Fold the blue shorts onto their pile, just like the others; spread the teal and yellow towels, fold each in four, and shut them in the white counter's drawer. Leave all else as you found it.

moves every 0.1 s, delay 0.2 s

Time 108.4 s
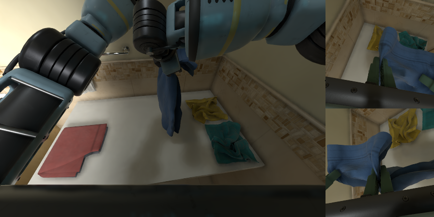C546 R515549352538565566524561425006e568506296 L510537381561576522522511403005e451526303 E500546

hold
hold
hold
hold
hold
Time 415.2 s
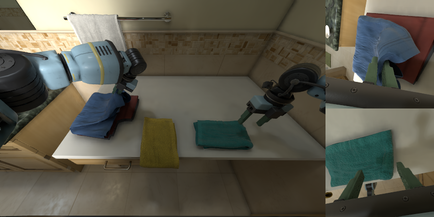C546 R593596318493600500599507493071e636537252 L440587358439578512579562500010e423531296 E500546

hold
hold
hold
hold
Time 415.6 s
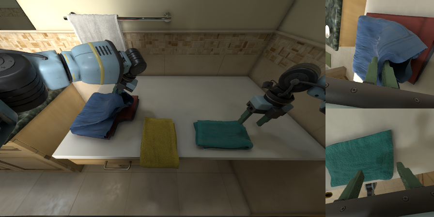C546 R593596318493600500599507493071e636537252 L440587358439578512579562500010e423531296 E500546

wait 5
L502502499
L504506499
L505510500
L506512500
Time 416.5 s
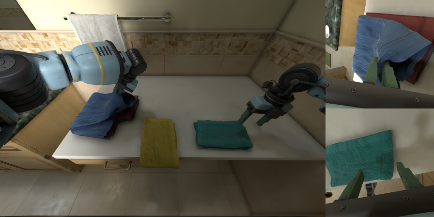C546 R593596318493600500599507493071e636537252 L440589358439578512579562500010e423531296 E500546

L506513500
L506513500500501499500
L506513500
L506513500
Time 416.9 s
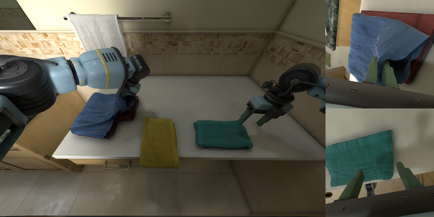C546 R593596318493600500599507493071e636537252 L443594358439578512579562500010e425535297 E500546

L505514500
L504514500
L504514500
L504514499
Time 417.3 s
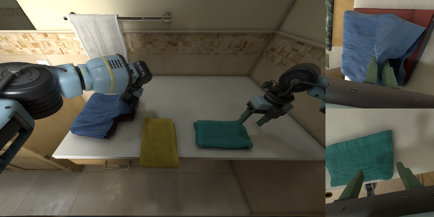C546 R593596318493600500599507493071e636537252 L445600358439578512579561499010e427539297 E500546

L503511499
L501507500
L500504500
L500502500
